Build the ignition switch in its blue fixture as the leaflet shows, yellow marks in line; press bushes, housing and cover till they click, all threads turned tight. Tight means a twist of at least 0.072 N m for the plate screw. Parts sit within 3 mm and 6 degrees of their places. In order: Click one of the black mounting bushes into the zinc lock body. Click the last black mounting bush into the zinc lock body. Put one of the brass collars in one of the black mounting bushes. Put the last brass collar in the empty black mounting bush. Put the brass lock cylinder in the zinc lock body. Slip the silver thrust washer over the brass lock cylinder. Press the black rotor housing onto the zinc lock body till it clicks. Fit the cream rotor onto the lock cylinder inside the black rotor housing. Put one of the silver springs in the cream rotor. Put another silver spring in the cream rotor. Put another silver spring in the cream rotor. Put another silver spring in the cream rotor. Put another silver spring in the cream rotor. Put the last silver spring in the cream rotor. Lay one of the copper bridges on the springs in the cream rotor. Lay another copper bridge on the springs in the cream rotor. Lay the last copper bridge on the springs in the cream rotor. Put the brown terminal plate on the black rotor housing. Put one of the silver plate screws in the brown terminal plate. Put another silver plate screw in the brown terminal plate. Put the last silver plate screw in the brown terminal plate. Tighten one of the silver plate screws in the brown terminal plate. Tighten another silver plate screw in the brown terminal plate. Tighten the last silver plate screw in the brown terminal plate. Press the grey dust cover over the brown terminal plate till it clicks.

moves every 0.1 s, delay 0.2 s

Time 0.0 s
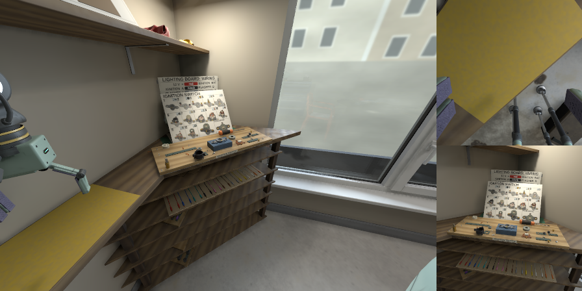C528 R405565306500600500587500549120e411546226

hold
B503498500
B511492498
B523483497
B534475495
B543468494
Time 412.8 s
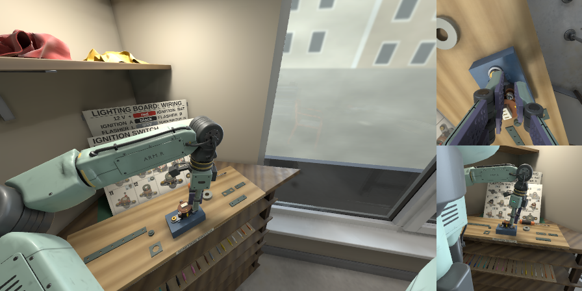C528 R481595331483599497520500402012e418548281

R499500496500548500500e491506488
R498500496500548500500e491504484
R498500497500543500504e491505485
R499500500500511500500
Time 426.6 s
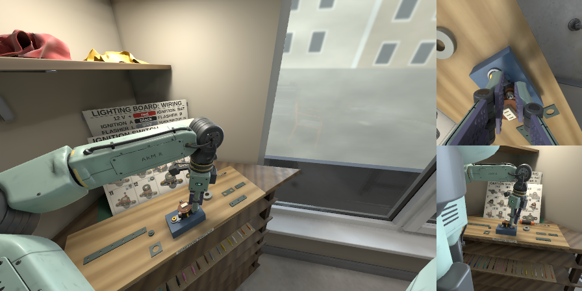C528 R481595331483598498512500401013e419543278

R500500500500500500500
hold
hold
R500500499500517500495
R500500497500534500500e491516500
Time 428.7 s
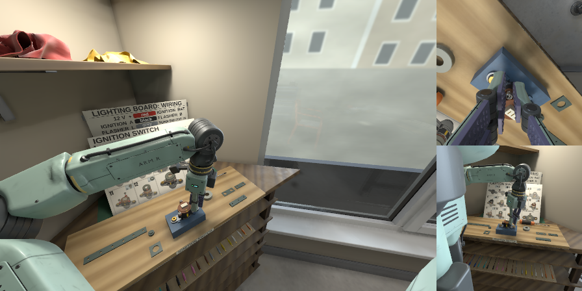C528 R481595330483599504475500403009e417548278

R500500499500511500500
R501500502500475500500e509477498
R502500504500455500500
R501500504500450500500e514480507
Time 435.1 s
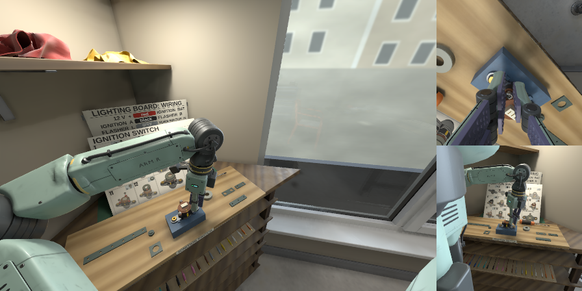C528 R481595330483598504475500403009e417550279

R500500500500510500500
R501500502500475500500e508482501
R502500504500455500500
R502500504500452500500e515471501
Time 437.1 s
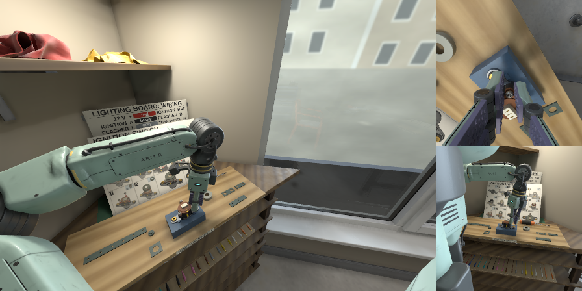C528 R481595331483598499508500400013e419544278

R500500495500545500500e488524500
R499500496500550500500e488522496
R498500496500550500500e489511487
R498500497500542500504e490510488
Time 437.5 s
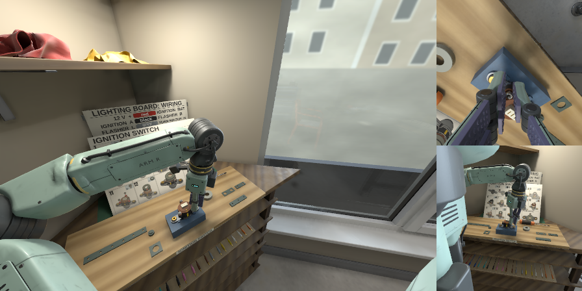C528 R481595330483598505475500403008e417549279

R500500499500510500500
R502500502500476500500e508484502
R502500504499456500500
R501500504499451500500e516470502
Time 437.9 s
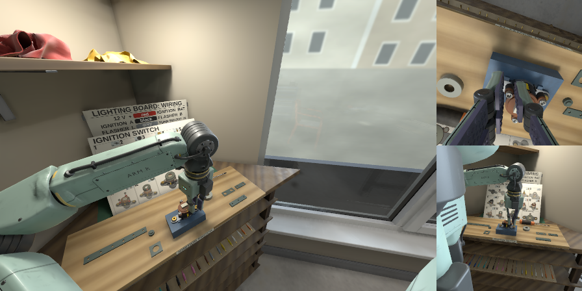C528 R481595329486598510443501418013e413553276

R500500504500450500500e512484507
R500499504500457500495e507495509
R500500501500489500500
R500500498500525500500
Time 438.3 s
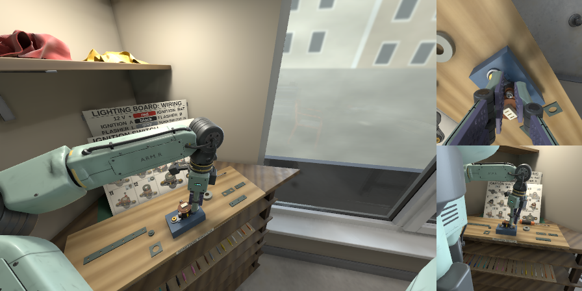C528 R481595331483598499508500400012e419543277

R500500495501545500500e489523500
R499500496500549500500e488521496
R498500496500550500500e489511487
R498500497500542500504e490511488
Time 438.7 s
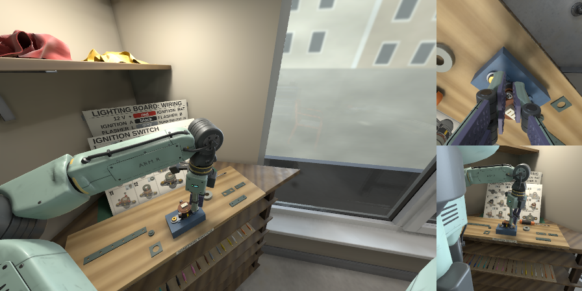C528 R481595330483598505475500403008e417550279

R500500499500511500500
R502500502500476500500e509483502
R502500504500455500500
R501500504500450500500e516470502
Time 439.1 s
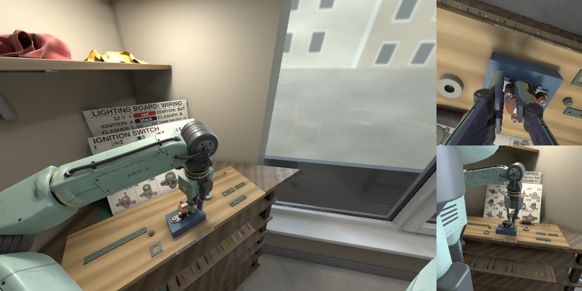C528 R481595329486599510443500418012e413554276

R500500504500450500500e512485508
R500500504500457500496e508495509
R500500501500490500500
R499500498500525500500
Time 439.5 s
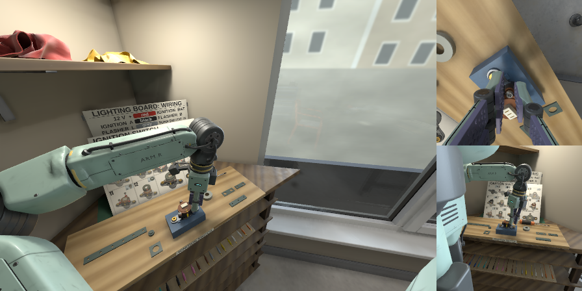C528 R481595330483598499508500400012e419543277

R500500496500545500497e488523501
R499500496500549500500e488522497
R499500496500550500500e489511488
R498500497500543500504e490510487
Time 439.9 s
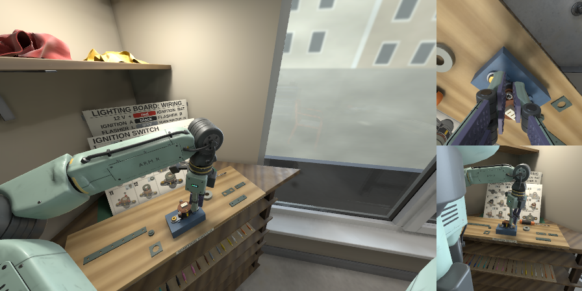C528 R481595330483598505475500403008e417550279

R500500499500511500500
R502500502500475500500e509482502
R502500504499455500500
R501500504499450500500e516471502
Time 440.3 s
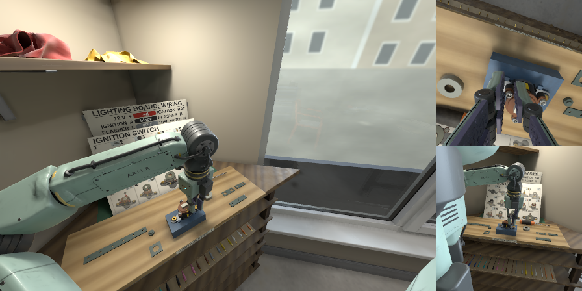C528 R481595329486598510443501418012e414553275

R500500504500450500500e512485507
R500499504500458500496e507496509
R500500501500490500500
R500500497500525500500
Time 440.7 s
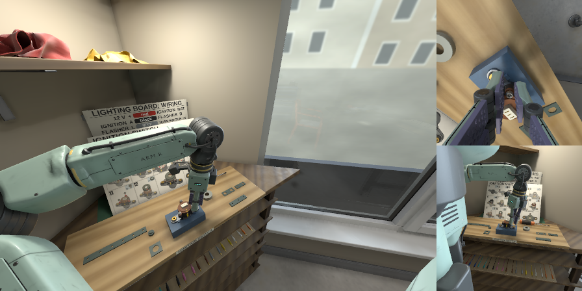C528 R481595331483598499508500400012e419543277

R500500495501546500497e488524500
R499500496500550500500e487525498
R498500496500550500500e489515490
R498500497500543500504e490509487
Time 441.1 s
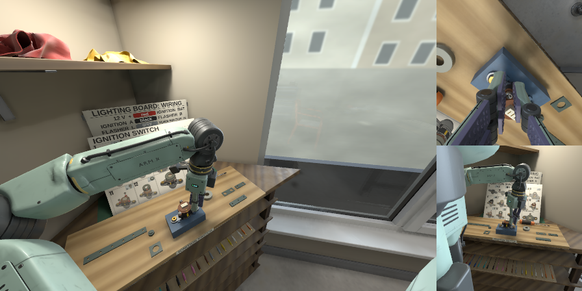C528 R481595330483599505475500403008e417549279

R499500500500511500500
R501500502500475500500e509480500
R503501504500455500500
R502500504500451500500e516470502
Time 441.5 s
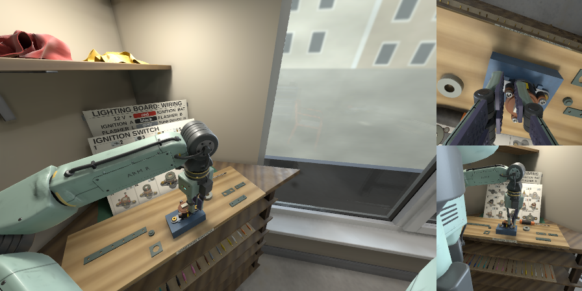C528 R481595329486599510443500418012e413553276

R500500504500454500500e511487508
R500499504500458500500e507496509
R500500502500474500500
R499500501500489500500
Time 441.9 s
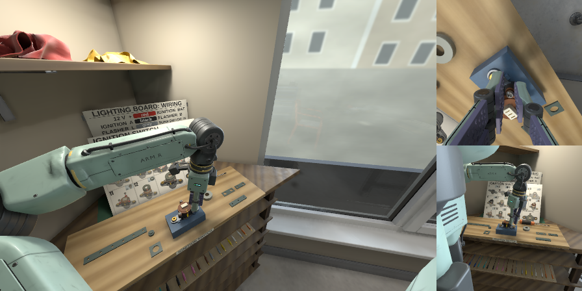C528 R481595331483598499505500400012e419544277

R500500499
hold
R500500500500503500496
R500500499500517500500
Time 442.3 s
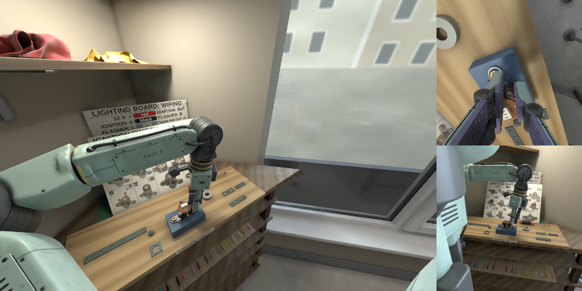C528 R481595331483599496521500402012e420543279

R500500497500532500500
R500500496500543500500e490521500
R499500496500548500500e489523498
R498500496500550500497e489514490
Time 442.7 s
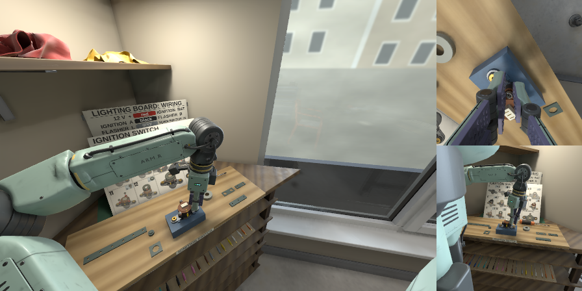C528 R481595330483599502492500400009e418547279

R498500497500543500504e490508487
R500500499500510501500
R502500502500474500500e510480501
R502500504500455500500
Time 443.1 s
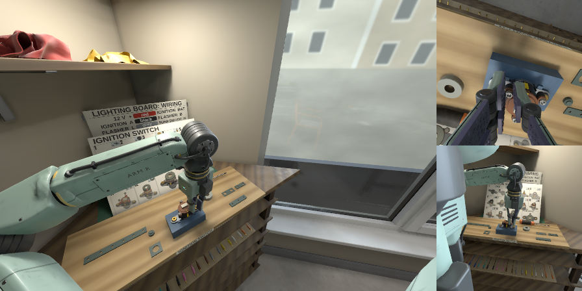C528 R480595329487598511435500424011e413554276

R501500504500450500500e516471502
R500500504500451500500e511487508
R500500504500457500495e507496509
R500500501500490499500e499508506
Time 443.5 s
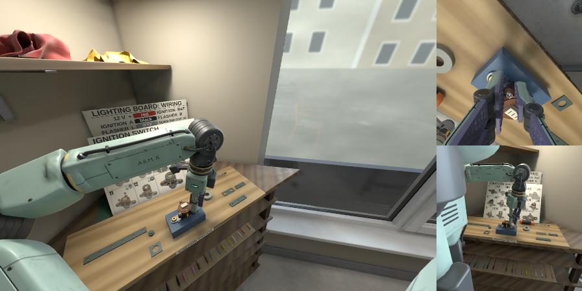C528 R481595330482598502491500400013e418545276

R500500498500525500500
R500500496500545500500e489523501
R499500496500549500500e488525499
R498500496500549500500e488514489
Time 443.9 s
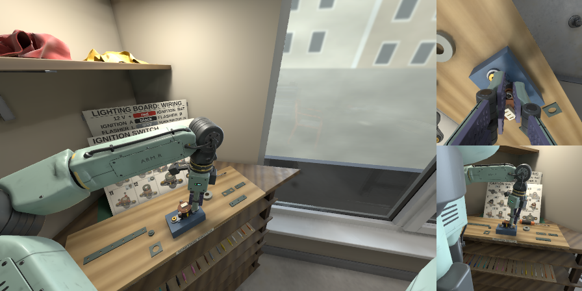C528 R481595330483599501492500400008e418547279

R498500497500543500504e490509487
R500500499500511500500
R502500502500475500500e509480500
R502500504500454500500
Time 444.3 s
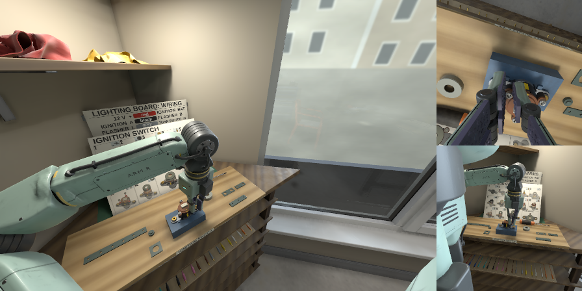C528 R480595329487598511435500424010e413553276

R501500504500450500500e516471502
R500500504500450500500e512486508
R500500504500457500496e507495509
R501500501500489500500
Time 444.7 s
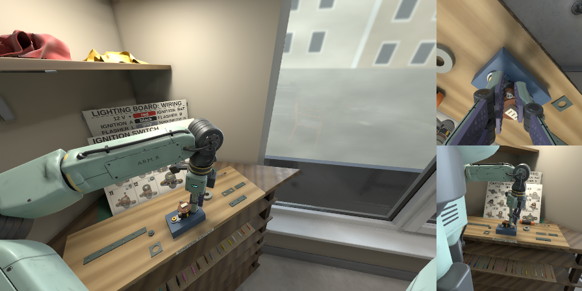C528 R481595330483598502491500400012e418544276

R500500498500525500500
R500500495500546500500e488524500
R499500496500550500497e487526498
R498500496500549500500e488515489
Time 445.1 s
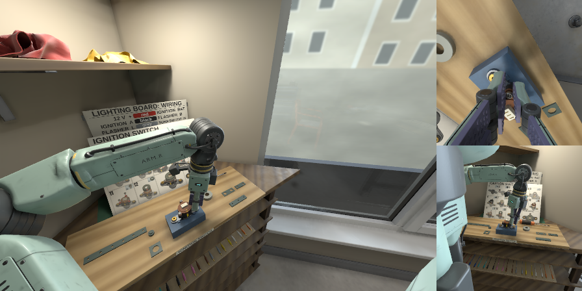C528 R481595330483599501492500400009e418546279

R498500497500543500504e490509487
R500500499500510500500
R502500502500475500500e509480500
R502500504500455500500
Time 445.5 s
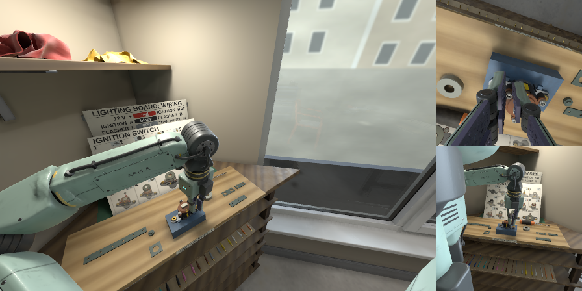C528 R480595329487598512436500424010e413553276

R501499504500451500500
R500500504500450500500e511489510
R500500504500457500495
R500500501500489500500
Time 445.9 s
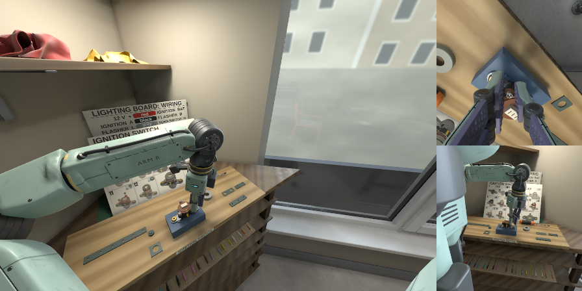C528 R481595330483598502491500400013e418545276

R500500498500526500500
R500500496500546500500e488523500
R499500496500550500500e487525498
R498500496500549500500e488515489
